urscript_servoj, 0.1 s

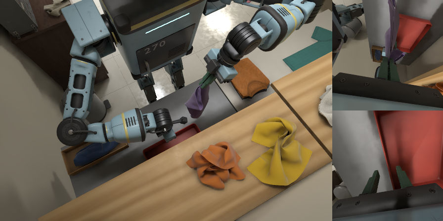R joints 80 42 -94 117 66 -79 -13, 362 -156 112, 1 4 -100, 100 0 1, 45. L joints 106 39 -79 125 -76 67 -6, 335 26 385, -3 -53 -85, 100 -6 0, 3. Torso joints 500. Base. Camera 610 -234 1045, -35 13 -93, 47 88 -6
servoj([1.3897, 0.7340, -1.6372, 2.0398, 1.1596, -1.3737, -0.2191]) # right
rq_move(152) # right
servoj([1.8507, 0.6725, -1.3819, 2.1778, -1.3316, 1.1743, -0.1079]) # left
rq_move(249) # left
set_torso([0.500])
set_base([0.000, 0.000, 0.0000])

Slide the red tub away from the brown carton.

servoj([1.4018, 0.8270, -1.5830, 2.0960, 1.2305, -1.3234, -0.2788]) # right
servoj([1.8324, 0.6521, -1.3645, 2.1333, -1.2757, 1.2059, -0.2427]) # left
rq_move(246) # left
